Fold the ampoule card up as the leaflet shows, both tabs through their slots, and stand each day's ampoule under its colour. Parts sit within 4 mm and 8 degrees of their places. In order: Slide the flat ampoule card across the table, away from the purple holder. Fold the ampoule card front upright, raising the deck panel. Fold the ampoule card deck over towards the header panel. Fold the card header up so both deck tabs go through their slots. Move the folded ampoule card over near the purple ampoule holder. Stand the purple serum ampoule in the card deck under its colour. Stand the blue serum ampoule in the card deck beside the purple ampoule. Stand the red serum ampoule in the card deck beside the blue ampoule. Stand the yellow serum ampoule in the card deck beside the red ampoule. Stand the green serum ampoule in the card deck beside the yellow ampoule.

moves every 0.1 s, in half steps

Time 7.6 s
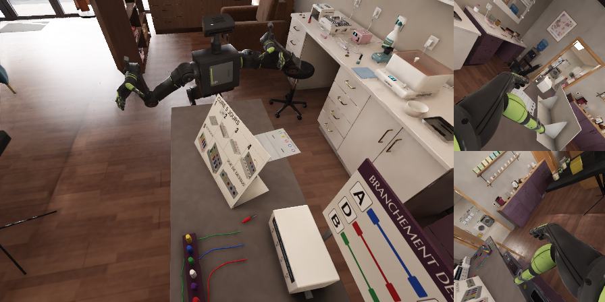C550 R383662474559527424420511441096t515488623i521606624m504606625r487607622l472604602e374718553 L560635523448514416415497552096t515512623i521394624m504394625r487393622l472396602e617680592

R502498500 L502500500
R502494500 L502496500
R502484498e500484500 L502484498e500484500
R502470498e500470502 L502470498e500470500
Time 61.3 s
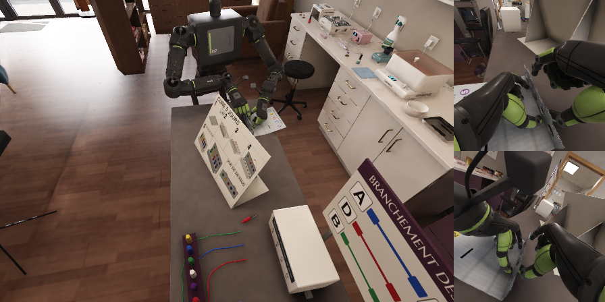C550 R529691479534590473529462412045t516507623i515591624m506544575r491540566l479539560e433654490 L535702475441580485477501597047t517496623i515411624m506457574r490459566l478461559e585680576

R455514484510512486500t505498502e451508511 L504502501502496498500
R465518485514512486500t503494500i500504501 L515490504502494498500
R478512487518508483500t503493499 L536484509t495504500
R486510490519502481500t496491500i500505500 L553484515498498500500t500496500i501509501m500500499r500500499
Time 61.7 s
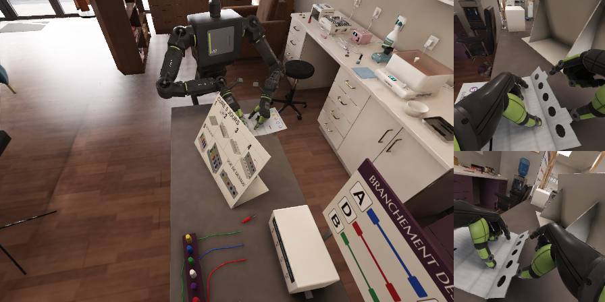C550 R523695476543588481519471406054t520500624i515595626m506544575r491540566l479539560e423656492 L541701476443580484474500597053t512499625i513406625m506457574r490459566l478461559e587679578

R493506491521498477500i500503500 L559494518t503482500i503522501m500500497r500500497l501500498
R495504491525496474500t495494500i500504500 L553508517t502501499i501500500m500500501r500501500l501500500
R499502490524492472500 L530520510t501507499i500492499m500500501r500500501l500500501
R503502490519490475500t499498500e469492509 L510522503t500509499
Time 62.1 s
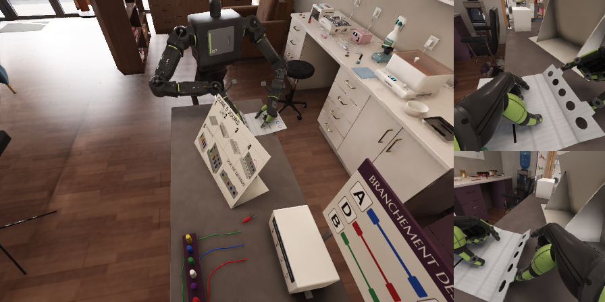C550 R524696474559581499519485403064t515493624i515601625m506544575r491540566l479539560e414656495 L550702478442580483474501596046t518494625i515411626m506457574r490460566l479461559e592677583

R501500494510494486500 L501518504t498506499
Lt496505499i500497500
L497516505t495506499
Lt494507499i499496500
Lt493507499
Lt492507499i498495499
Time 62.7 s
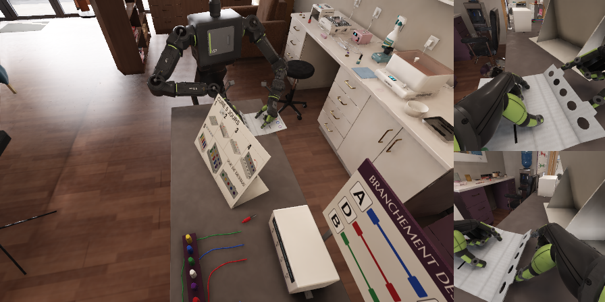C550 R524696474562578503520488403064t515493624i515601625m506544575r491540566l479539560e412654495 L550702478442579482474502596048t519496624i516410626m506457574r490460566l478461560e592677583

Lt491507499
Li498496499
R501500504 Lt490507499
hold
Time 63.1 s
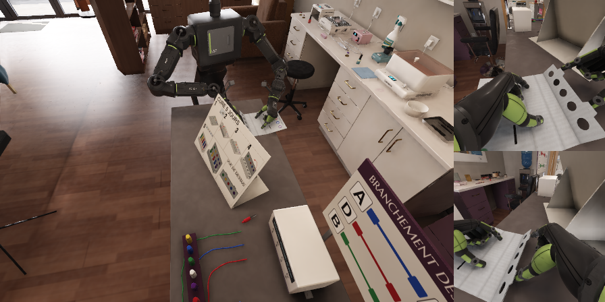C550 R524696474562578503520488403064t515493624i515600625m506544575r491540566l479539560e412655495 L550702478442579483474502596050t518497625i515408625m506457574r490460566l478461560e592677583

R502500502 Lt489507498
Ri501500500
Lt488508498
Li499499500
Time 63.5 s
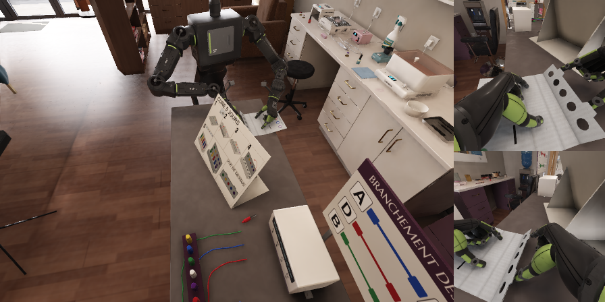C550 R524696474562578503520488403064t515493624i515599626m506544575r491540566l479539560e412655495 L550702478442579483474501596050t518497624i515407625m506457574r490460566l478461560e592677583

Ri500502499 Lt488508498
L497516508502502498500t487507498i499500500
R503498506500502500500i500503498 L501510508502508498500t487507497
R503498508500506500500i500504498 L507506507502512498500
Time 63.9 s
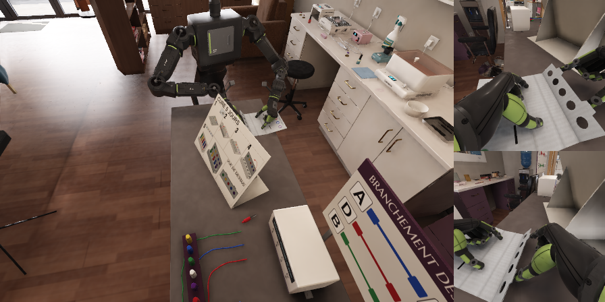C550 R524696474562578502519488403063t515493624i515598626m506544575r491540566l479539560e413655495 L550702478441580485477501597056t515502624i514406625m506457574r490460566l478461560e592677583

R505498509500506500500i500505497 L507514505i500502500
R507498509502506498500t500498500i500507498 L503522506t490500499
R515494504508498487500t500498499i500506498 L501526506t491497500
R524492497515490476500t500496499i500507498 L499528506t491495500i500502501
